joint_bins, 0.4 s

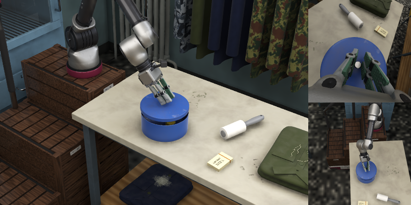R joints 105 22 103 40 28 119, 114 -697 155, 15 -58 -80, -97 -25 0, 20. Camera -1165 -1606 1194, 66 50 -56, 61 -80 0

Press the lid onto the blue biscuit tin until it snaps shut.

129 134 129 138 123 117 0
